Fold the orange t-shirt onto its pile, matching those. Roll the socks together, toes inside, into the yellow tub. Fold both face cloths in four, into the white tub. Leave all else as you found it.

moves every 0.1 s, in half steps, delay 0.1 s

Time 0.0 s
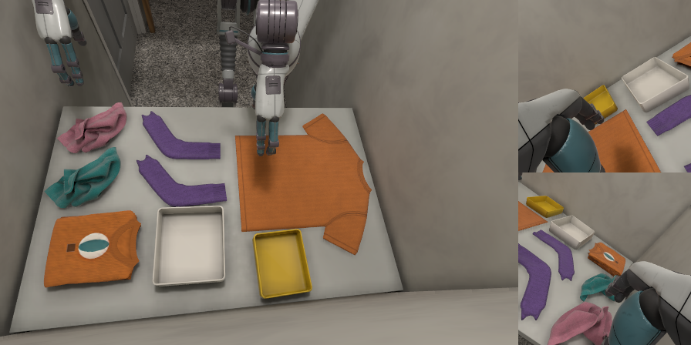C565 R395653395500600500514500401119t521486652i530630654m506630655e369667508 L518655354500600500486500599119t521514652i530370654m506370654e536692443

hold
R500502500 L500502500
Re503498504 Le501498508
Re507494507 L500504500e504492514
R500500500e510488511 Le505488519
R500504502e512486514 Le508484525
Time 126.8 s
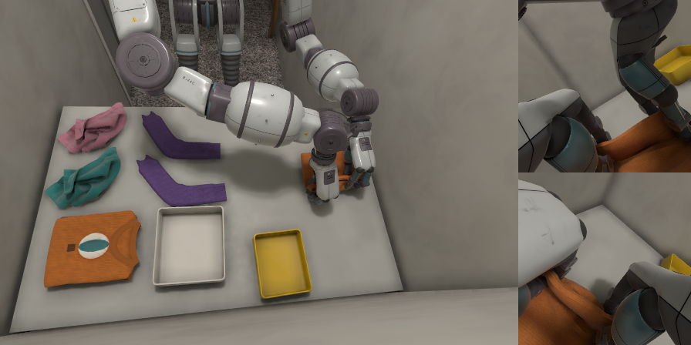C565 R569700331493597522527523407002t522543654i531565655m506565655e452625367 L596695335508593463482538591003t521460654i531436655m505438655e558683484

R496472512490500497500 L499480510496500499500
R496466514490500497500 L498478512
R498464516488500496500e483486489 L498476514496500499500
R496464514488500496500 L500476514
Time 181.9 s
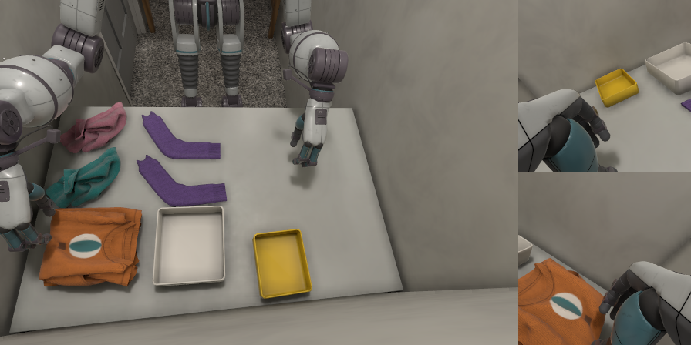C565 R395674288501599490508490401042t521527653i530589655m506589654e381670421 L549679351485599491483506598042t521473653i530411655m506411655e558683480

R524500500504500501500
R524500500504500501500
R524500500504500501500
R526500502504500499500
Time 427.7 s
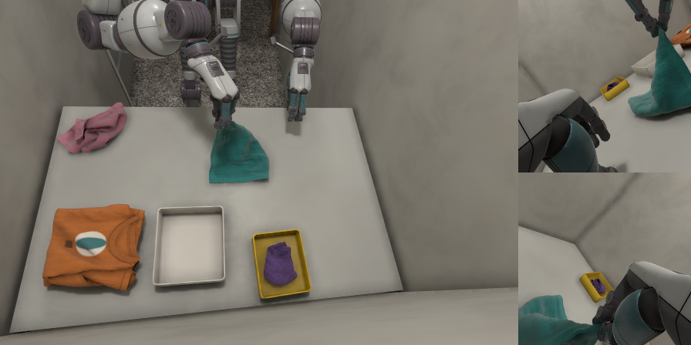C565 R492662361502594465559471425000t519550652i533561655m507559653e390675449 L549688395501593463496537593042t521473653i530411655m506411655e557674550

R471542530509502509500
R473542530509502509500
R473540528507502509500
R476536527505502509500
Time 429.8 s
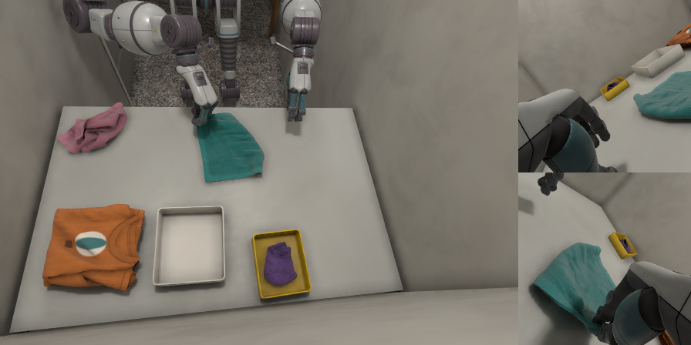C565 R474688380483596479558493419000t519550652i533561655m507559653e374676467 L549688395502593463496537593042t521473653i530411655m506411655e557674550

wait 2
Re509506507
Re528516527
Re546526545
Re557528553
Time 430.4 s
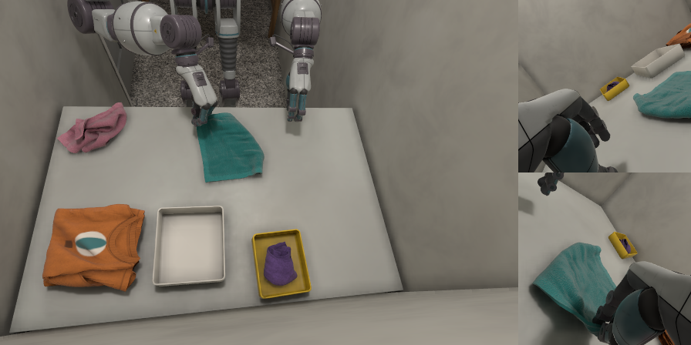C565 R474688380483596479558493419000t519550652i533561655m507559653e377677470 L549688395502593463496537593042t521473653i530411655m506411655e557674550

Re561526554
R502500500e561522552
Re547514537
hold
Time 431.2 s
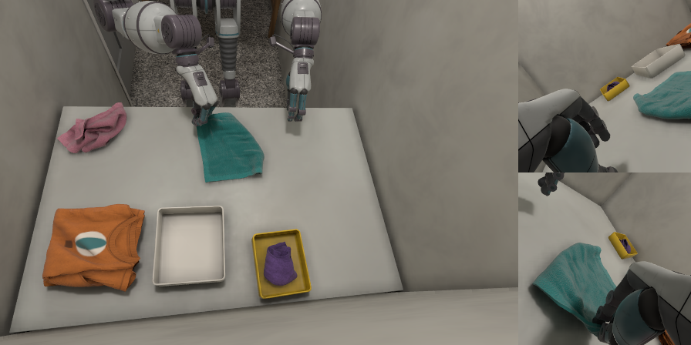C565 R473688380483596479558493419000t519550652i533561655m507559653e391683483 L549688395502593463496537593042t521473653i530411655m506411655e557674550

hold
R497502504500502498500t506524490i496483492m500494496
R493504505501504496500t504513495i497494497m499503499
R489506506501504496500t504495500i499510501m499510501
R489504506501504496500t505484502i502517500m500515502
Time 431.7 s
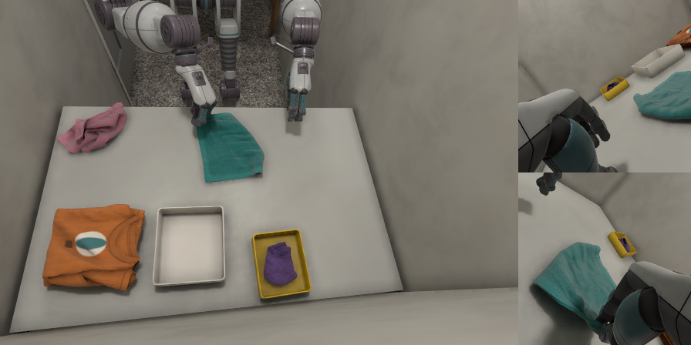C565 R473689381484597480557492418000t517551652i529564655m506562653e390683484 L549688395502593463496537593042t521473653i530411655m506411655e557674550

R491504507501504496500t505483502i500517499m500512501
R491504505501504496500m500512500
R491506505499504496500t500497500i500503500m500507500
R491504507499504496500
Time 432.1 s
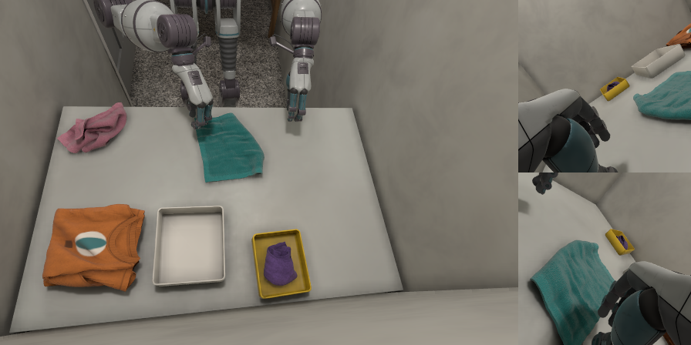C565 R471690382486597480554491416025t522534653i530582654m506578654e389683488 L549688395502593463496537593042t521473653i530411655m506411655e557674550

hold
R498500502
hold
hold
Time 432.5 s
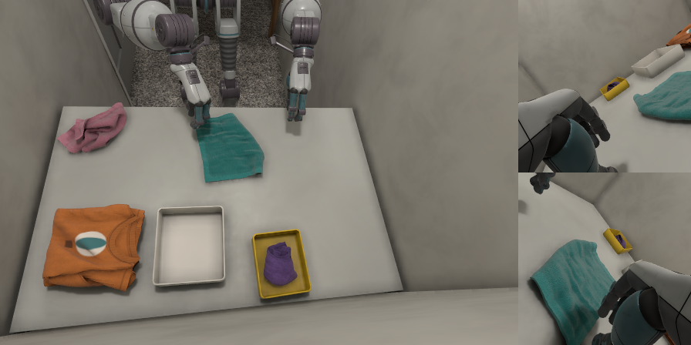C565 R470690383488597480553489416026t521535653i530581655m506581654e388683490 L549688395502593463496537593042t521473653i530411655m506411655e557674550

R494484497500504498500 L500496488t500498500i500503500m500502500
R488468496501506496500 L498490473502500500500t500495500i500506500m500506500
R487458494499506496500 L497484463504500501500t500495500i500506500
R487460492499506496500 L498486459504500501500t500495500i500505500m500506500
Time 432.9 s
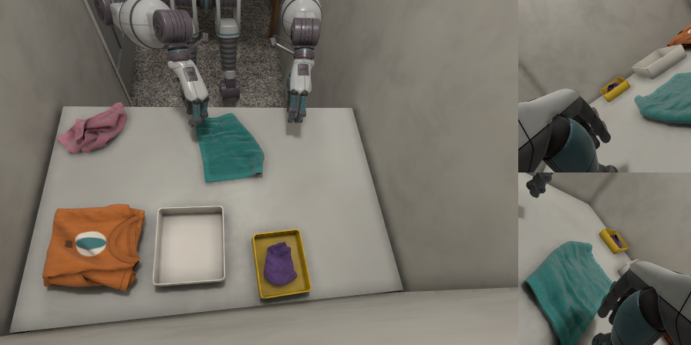C565 R469687383488597480551489415026t521535653i530581655m506581654e389683490 L549687393502593463496537593037t521471653i530414655m506413655e557675547

R492470487501510494500 L498488457504500501500t500499500i500501500m500501500
R499484482503512494500 L496490457506500501500t500496499i500504499m500502499
R507494465505514495500 L494492457506500501500t500499500i500501500m500501500
R517498444507514495500 L494494457506502499500i500501500m500501500
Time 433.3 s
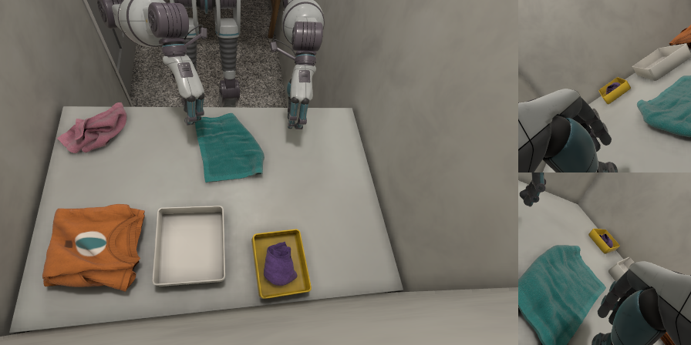C565 R467681379491598482544487411026t521535653i530581655m506581654e392684488 L548685384501594467496533594026t522466653i530420654m506418654e558678535

R524500419507516493500e530496411 L494496457506502499500t500496499i500503499m500502499
R529500403507518493500e520488392 L494496457506504501500t500499500i500499500m500501500
R528500397507518493500e512478382 L490496456508504501500i500499500
R531500402509518491500e524478394 L490496458508502501500m500499501
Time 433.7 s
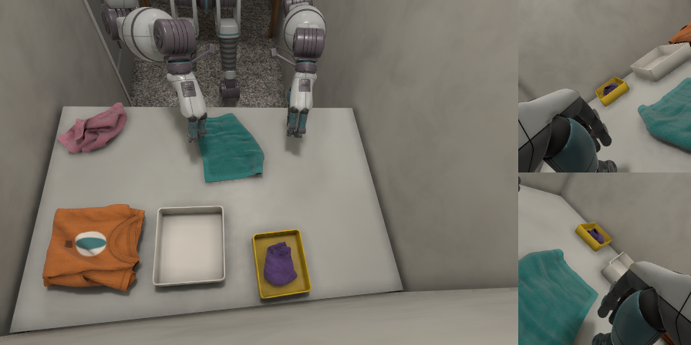C565 R472681363494599488532491406025t521535653i530581655m506581654e398683472 L546684375500596471498529596024t522464653i530420654m506420654e560680523

R529504413507516493500e511474403 L490498458508502501500
R529510428507512495500e510476421 L490502460508504499500
R521518439507510497500e500476433 L492500462508504499500
R520522446505510495500e498476445 L491500466506504501500
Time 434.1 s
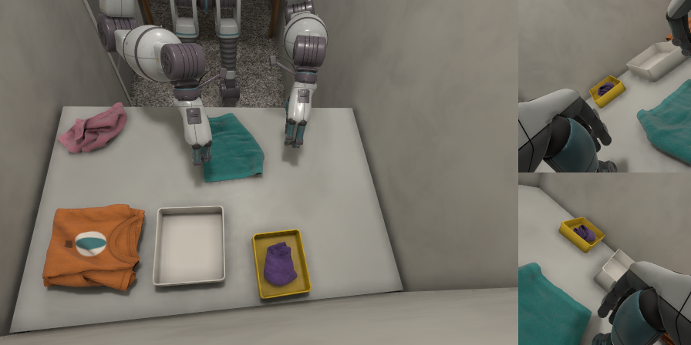C565 R479683346497600495522496403025t521535653i530581655m506581654e402678452 L544684367500597477500523597025t521465653i530420654m506419655e561680510

R517528456505508497500e502484462 L490504472506502501500
R516526464505506497500 L491502476504502501500
R514522472503506496500 L493502481504502501500
R512518475503504496500e503490480 L494502485504502501500
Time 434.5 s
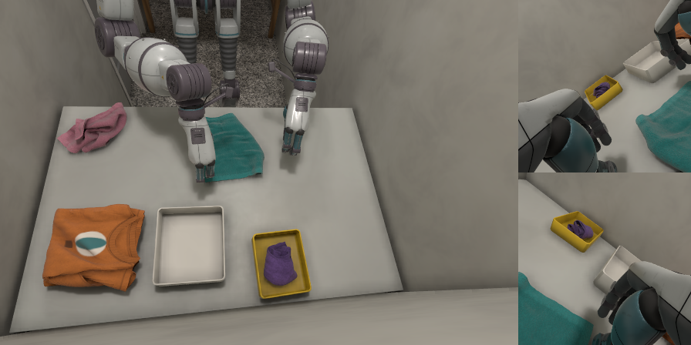C565 R482688337499600500517500401025t521535653i530581655m506581654e404674442 L543685361500598481502519598025t521465653i530420654m506419655e561680501

R506510485500502498500e491490480 L496500489
hold
hold
hold
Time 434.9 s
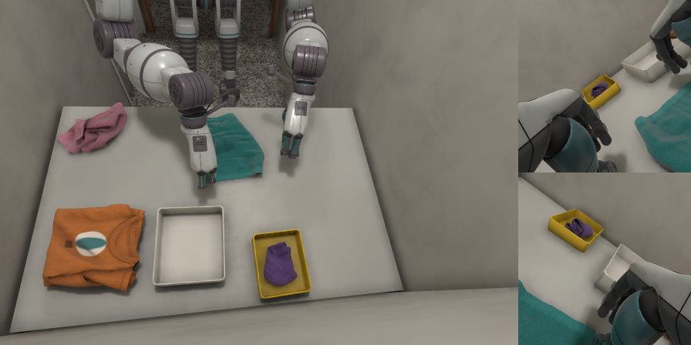C565 R483690335500600500515500401025t521535653i530581655m506581654e404673439 L542685359499599483503517598025t521465653i530420654m506419655e561680498

hold
hold
R502516498
R505530497
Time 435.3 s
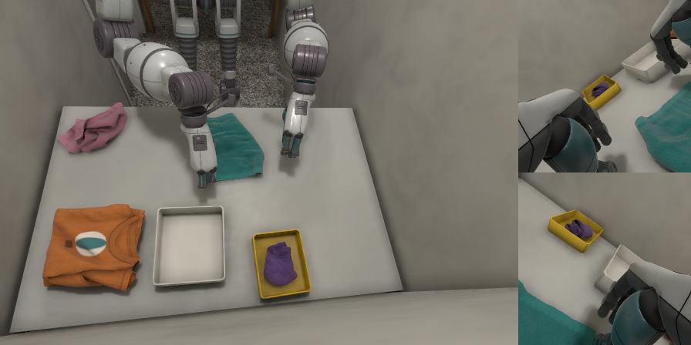C565 R484690335500600500515500401025t521535653i530581655m506581654e404673440 L542685360499598482502518598025t521465653i530420654m506419655e561680498

R506538499
R504534499
R504522499
hold
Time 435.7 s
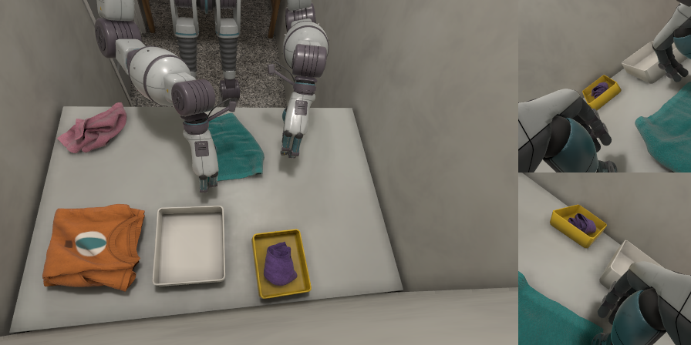C565 R484697334500600500515500401025t521535653i530581655m506581654e405674441 L542685360499598482502518598025t521465653i530420654m506419655e561680498

R500500500
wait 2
R500504500
R500508500
R500512500
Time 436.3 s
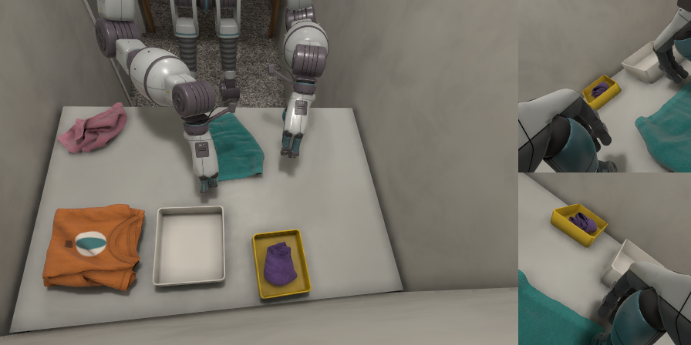C565 R485697334500600500515500401025t521535653i530581655m506581654e405674442 L542685360499598482502518598025t521465653i530420654m506419655e561680498

R500512500
R500512500
R500510500
R500506500
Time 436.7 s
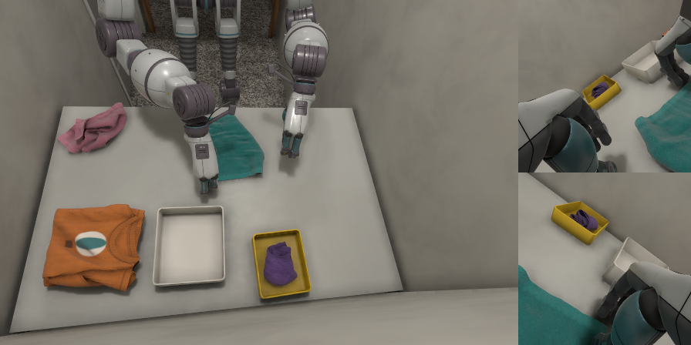C565 R485700334500600500515500401025t521535653i530581655m506581654e405675442 L542685360499598482502518598025t521465653i530420654m506419655e561680498

hold
hold
R500504500
R500506500
Rt500501500
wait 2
Rt501500500
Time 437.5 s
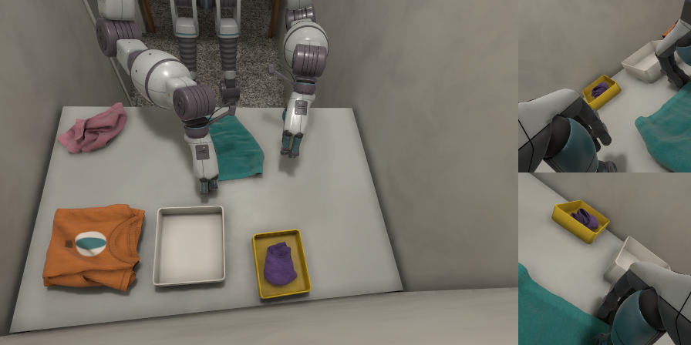C565 R485701334500600500515500401025t521535653i530581655m506581654e405675443 L542685360499598482502518598025t521465653i530420654m506419655e561680498

Rt501502500i500498500m500498500
Rt501505500i500495500m500495500
R500504502i500495500m500495500
Rt500505500i500494500m500495500
R500504502t500505500i500494500m500495500
R498504502t500505500i500494500m500495500
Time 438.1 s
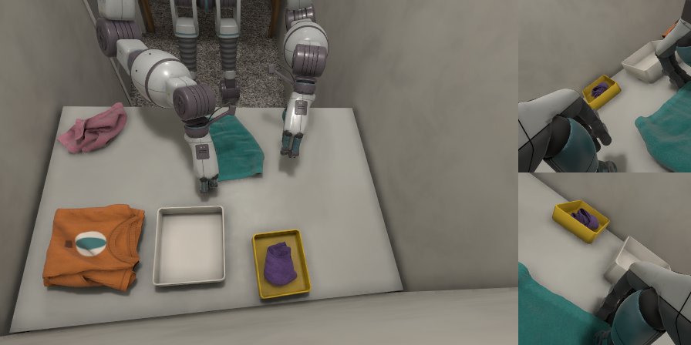C565 R485701335500600500515500401016t521539653i530575655m506575655e405675443 L542685360499598482502518598025t521465653i530420654m506419655e561680498

Rt500505500i500494500m500495500
R498506502t500506500i500494500m500495500
R500506502t500506500i500493500m500495500
R499506504t500506499i500493499m500494499
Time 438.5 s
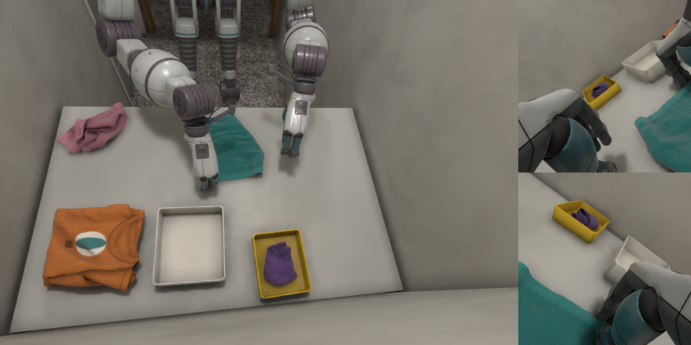C565 R484701335500600500515500401004t521544654i530568655m506569655e404675443 L542685360499598482502518598025t521465653i530420654m506419655e561680498

Rt500507500m500494500
Rt501503499m500499500
Rt502514496i499489496m501496498
Rt503524491i498482493m501492496
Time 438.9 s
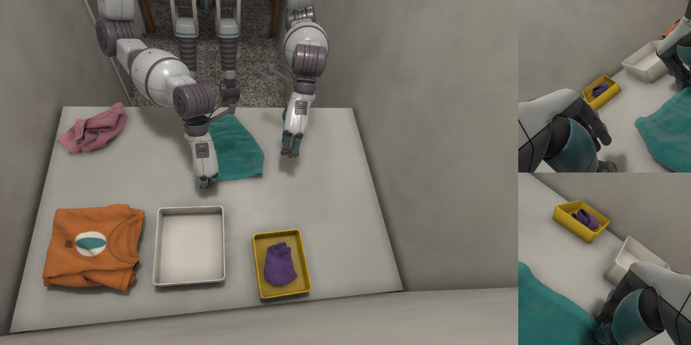C565 R485700335500600500515500401000t521547655i530565656m505564655e404675443 L542685360499598482502518598025t521465653i530420654m506419655e561680498

Rt504532488i498478491m501490495
Rt504531487
hold
hold
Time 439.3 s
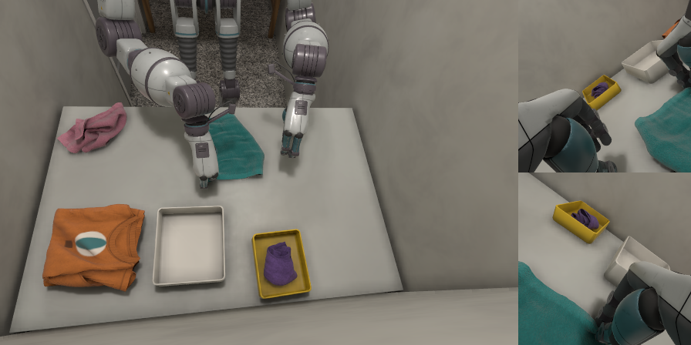C565 R484701336500600500515500401000t520548654i531560654m506563655e404675443 L542685360499598482502518598025t521465653i530420654m506419655e561680498

Rt505529488
hold
hold
R498498500
R498490500
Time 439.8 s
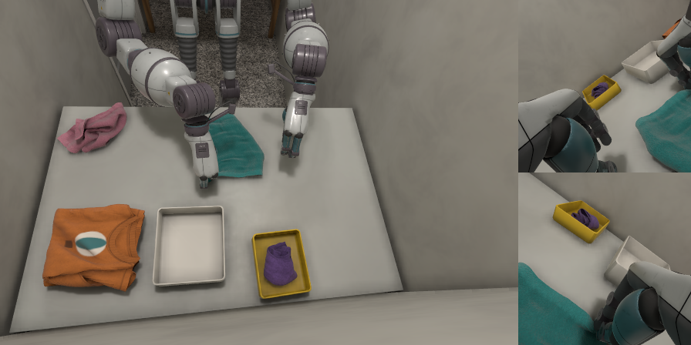C565 R484701336500600500515500401000t519549653i531557653m506563655e404675444 L542685360499598482502518598025t521465653i530420654m506419655e561680498

R494482499
R492476499
R486476498
R482480497
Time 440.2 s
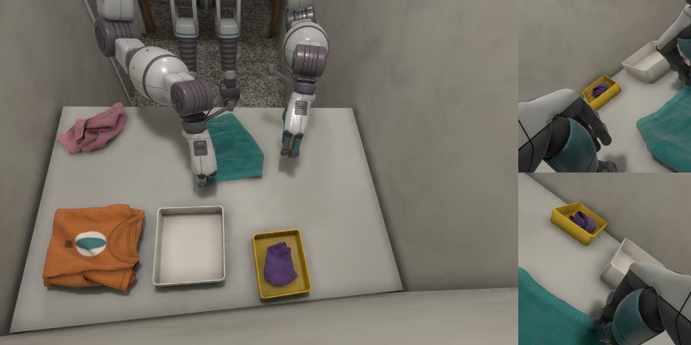C565 R483697335500600500515500401000t519549653i531557653m506563655e404675443 L542685359499598482502518598025t521465653i530420654m506419655e561680498

R477488494
R473492492
R473496492
R479498495
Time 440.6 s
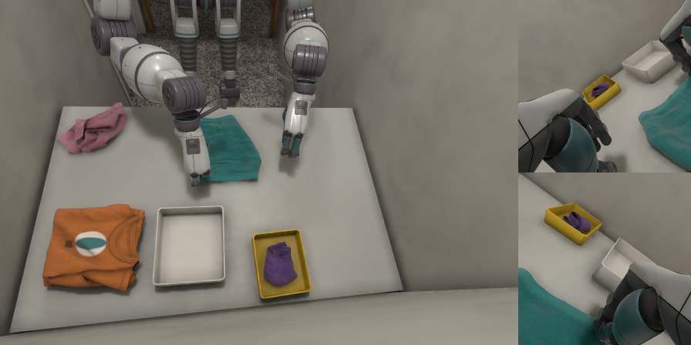C565 R478694334500600500515500401000t519549653i531557653m506563655e401674442 L542685360499598482502518598025t521465653i530420654m506419655e561680498

R490500497
hold
R500500500
hold
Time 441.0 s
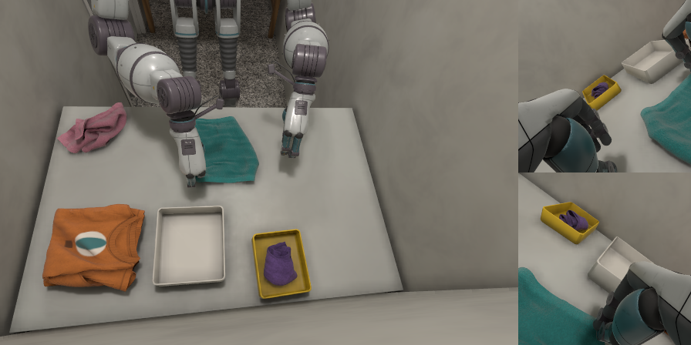C565 R476694334500600500515500401000t519549653i531557653m506563655e399674442 L542685360499598482502518598025t521465653i530420654m506419655e561680498

hold
R492500499500500502500
R486500498
R479500495500500502500e480494497
R473502494500500502500
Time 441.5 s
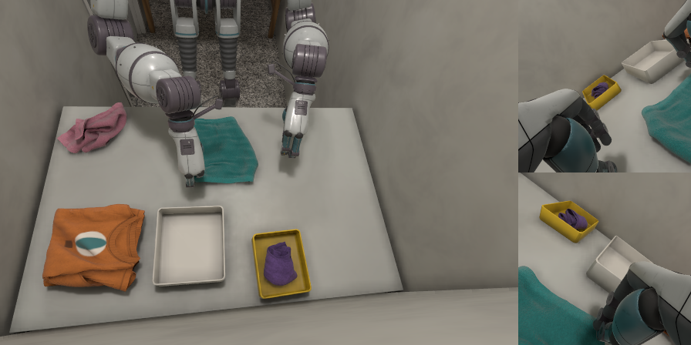C565 R475694333499600500515500401000t519549653i531557653m506563655e398674442 L542685360499598482502518598025t521465653i530420654m506419655e561680498

R465500493499500504500
R460502494499500504500
R456500493499500504500
R455500493499500506500
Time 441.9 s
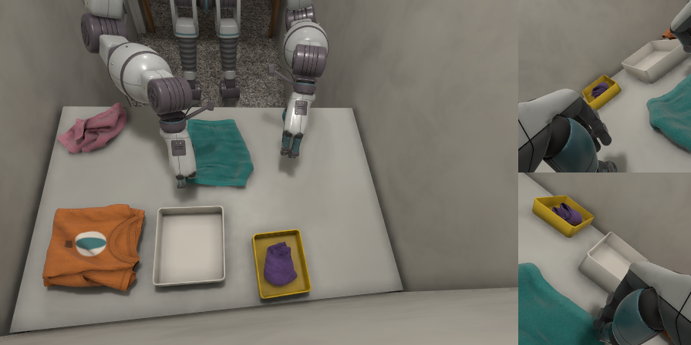C565 R468694332497600499515500401000t519549653i531557653m506563655e393672442 L542685360499598482502518598025t521465653i530420654m506419655e561680498

R455500493
R457502491501502504500
R463502492501502504500
R471500494499500504500
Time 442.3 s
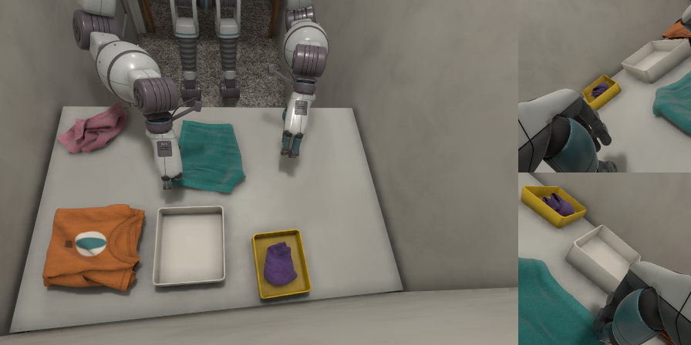C565 R459694331494600499515500401000t519549653i531557653m506563655e388671443 L542685360499598482502518598025t521465653i530420654m506419655e561680498

R474500496499500504500
R480500497
R490500499500500502500
hold
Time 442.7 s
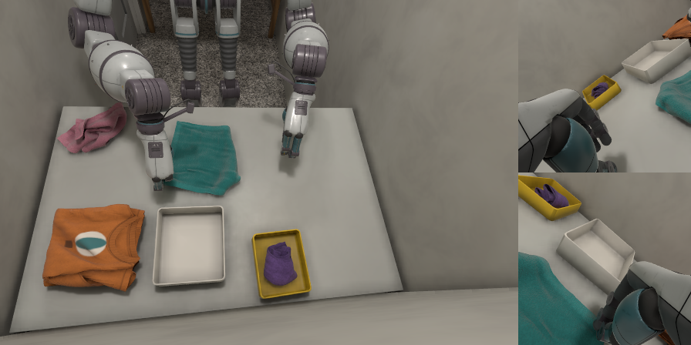C565 R454694330492600499515500401000t519549653i531557653m506563655e385670443 L542685360499598482502518598025t521465653i530420654m506419655e561680498

hold
R500500500
hold
Re517510511
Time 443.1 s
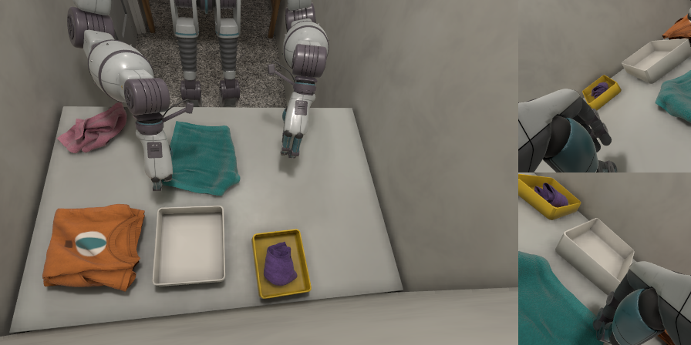C565 R453694329491600499515500401000t519549653i531557653m506563655e384670443 L542685360499598482502518598025t521465653i530420654m506419655e561680498

Re541522520
Re558528529
R502500500e563528528
Re563524528
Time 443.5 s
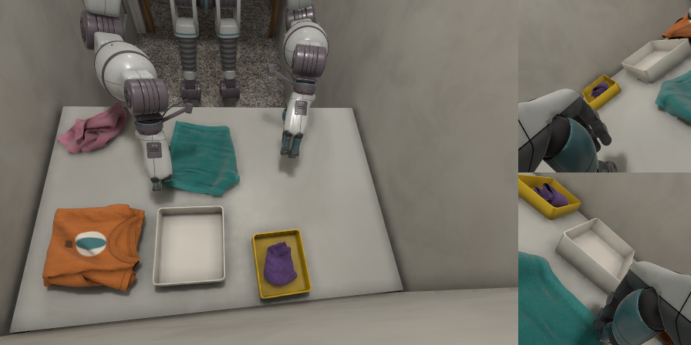C565 R453694329491600499515500401000t519549653i531557653m506563655e391674446 L542685360499598483502517598025t521465653i530420654m506419655e561680498

Re557520523
hold
hold
hold
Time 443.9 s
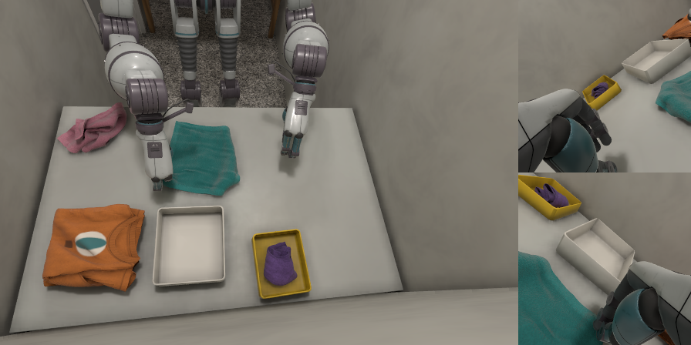C565 R453694330491600499515500401000t519549653i531557653m506563655e402678451 L542685360499598482502518598025t521465653i530420654m506419655e561680498

hold
hold
L493500495502498500500t500502500i500497500m500497499
R500500500498498498500 L485500492502496500500t500503500
R500500500496498497500 L478500487502494500500m500498500
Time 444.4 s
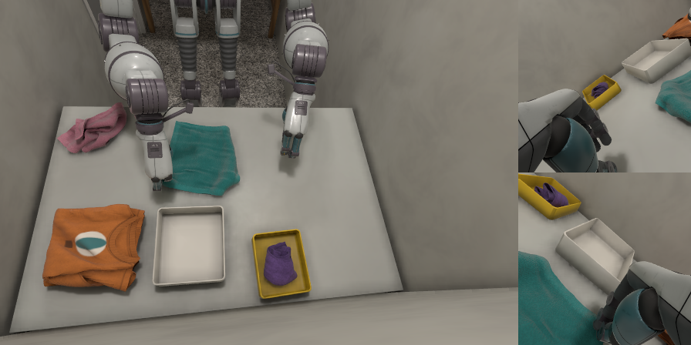C565 R453694329491600499515500401000t519549653i531557653m506563655e402678451 L542685359499599483502517598026t521465653i530419654m506418655e561680497

R498502502496498497500 L476500484502494498500
R500500502497498495500 L474498482504494499500
R500500500497498495500 L472500482504494501500
R500500500497498495500 L469500479504492501500
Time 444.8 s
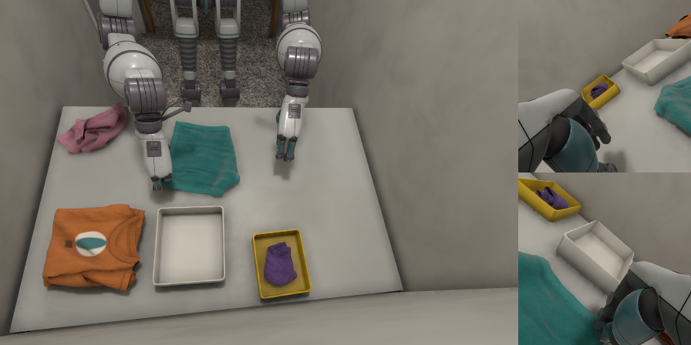C565 R453694330493600496516497401000t519549653i531557653m506563655e400678452 L537685356500599485498515599031t521468653i530417654m506416655e556681492

R500500502495498495500 L463500476504490501500
R498500502495498495500 L458498473506488499500e476498458
R498500502495496495500 L456498471506488499500e497490451
R500500500493496493500 L454498469506488499500e510484447
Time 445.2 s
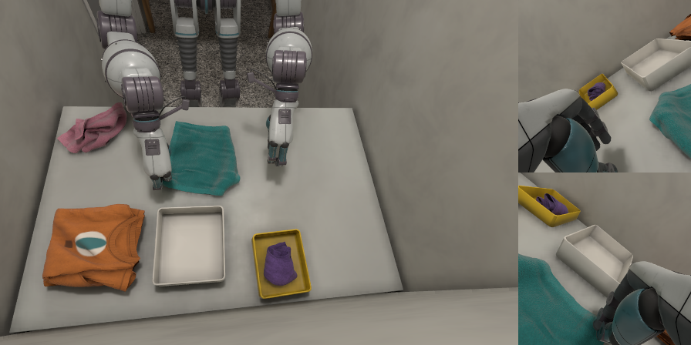C565 R453694330496600493517494402000t519549653i531557653m506563654e399679455 L530685352500599488491512599031t521468653i530417654m506416655e549681485

R500502502493496493500 L452500467506488501500e508484445
R498502502493498493500 L450500466506486501500e505482440
R496500501493498493500 L449500466508486501500e503480438
R498500502491496493500 L445502461508488501500e508472430
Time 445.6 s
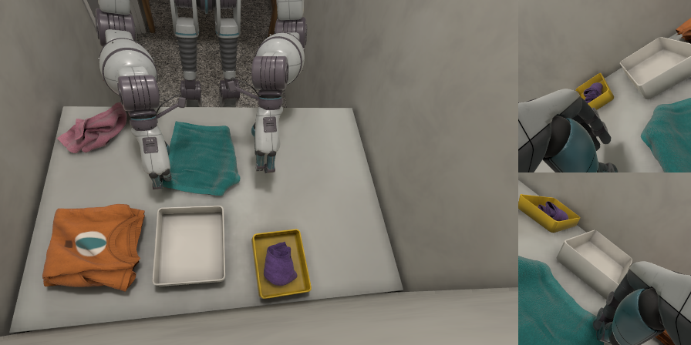C565 R453694330501599488519488403000t519549653i531557653m506563654e397679458 L520685345501600493482507598031t521468653i530417654m506416655e550678474

R498500502491496491500 L445504459508488503500e498472431
R500502502491498491500 L447510462508490503500e491476438
R500502502491498491500 L450514466508490503500e490478444
R498502502491498493500 L465516475508492503500e497480455
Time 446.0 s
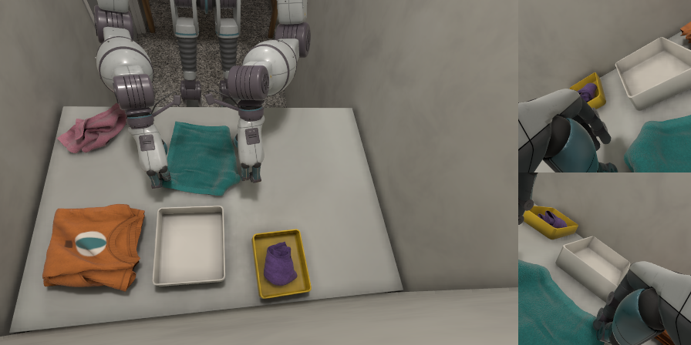C565 R453694330507598482520481404000t519549653i531557653m506563654e395680462 L509686338500600499473501596031t521468653i530417654m506416655e550673460

R498500502493498493500 L478516483506492503500e501484470
R500500500497498495500 L491520493e508490485
L498522498e515492496
L502528500500500500500e512498504
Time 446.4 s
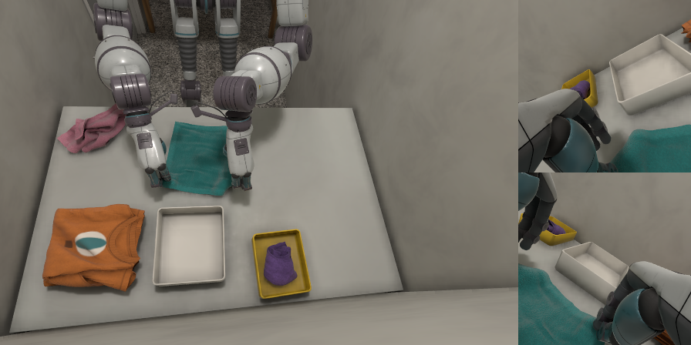C565 R453694330512597478521476405000t519549653i531557653m506563654e393681465 L503690334499600503468497595031t521468653i530417654m506416655e550669453

L500528500e505502507
L500530502
L500526500
L500514498
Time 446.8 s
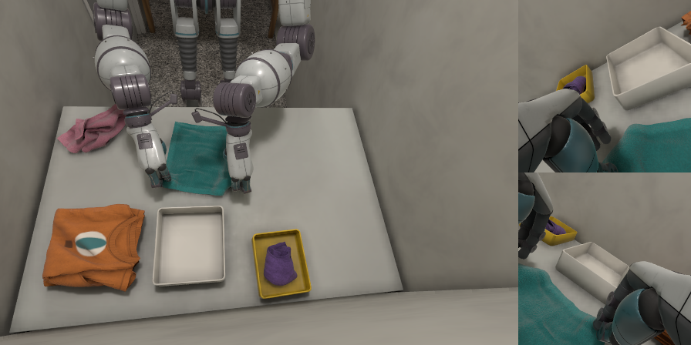C565 R453694330512597478521476405000t519549653i531557653m506563654e393681465 L504696334499600503468496595031t521468653i530417654m506416655e552669454

hold
hold
hold
L500504500
L500508500
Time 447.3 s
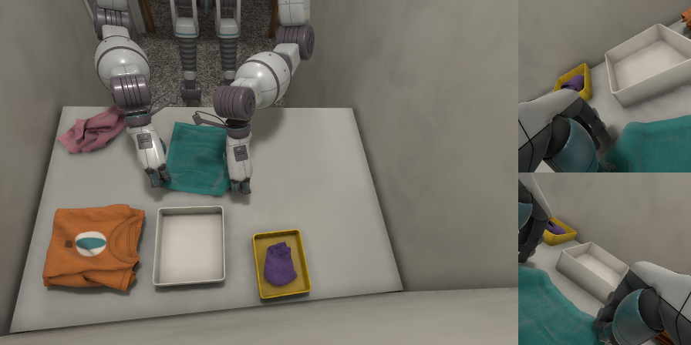C565 R453694330512597478521476405000t519549653i531557653m506563654e393681465 L504697334499600503468497595031t521468653i530417654m506416655e551670455

L500512500
L500512500
L500512500
L500512500
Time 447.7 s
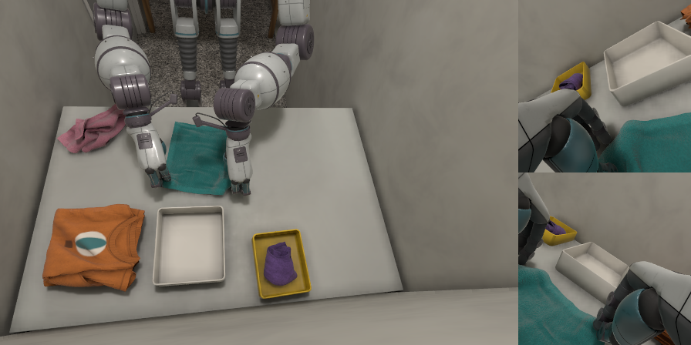C565 R453694330512597478521476405000t519549653i531557653m506563654e393681465 L504700334499600503468497595031t521468653i530417654m506416655e551670455

hold
hold
hold
L500502500
L500504502
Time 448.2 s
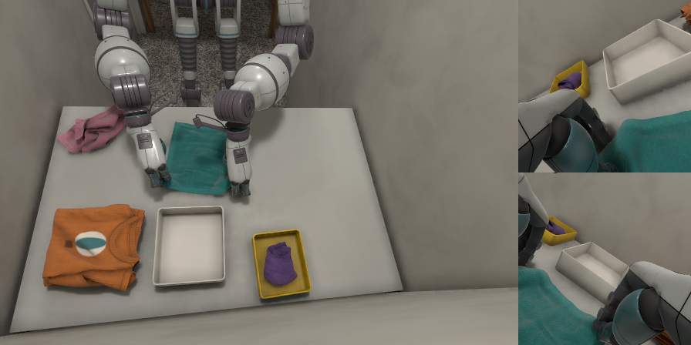C565 R453694330512597478521476405000t519549653i531557653m506563654e393681465 L503701334499600503468497595031t521468653i530417654m506416655e551670456

hold
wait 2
L500502498
L500504498
L500504500
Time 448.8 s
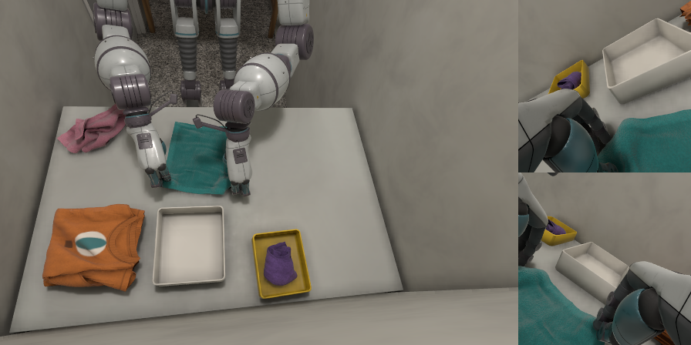C565 R453694330512597478521476405000t519549653i531557653m506563654e393681465 L503701334499600503468497595031t521468653i530417654m506416655e551670456

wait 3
L500504500
hold
hold
L500504502t500498500i500501500m500502500
L499504504t500495500i500504500m500505500
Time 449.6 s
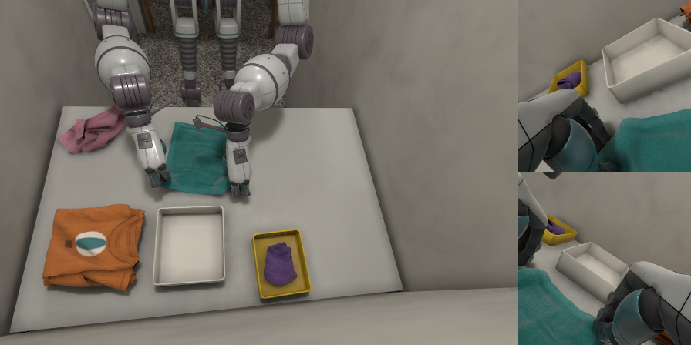C565 R453694330512597478521476405000t519549653i531557653m506563654e393681465 L503702334499600503468497595031t521468653i530417654m506416655e551670456

L499504504m500505500
L499504504t500496500i500504500m500505500
L499504504t500496500i500504500m500505500
L499504504t500496500i500504500m500505500
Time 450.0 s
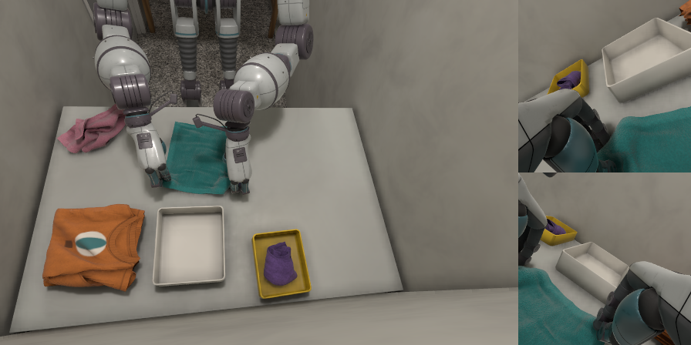C565 R453694330512597478521476405000t519549653i531557653m506563654e393681465 L503702335499600503468497595021t521463653i530421654m506423655e551671456

L499504504t500496500i500504500m500505500
L499504504t500496500i500504500m500505500
L499504504t500496500i500505500m500505500
L499506504t500495500i500505500m500506500
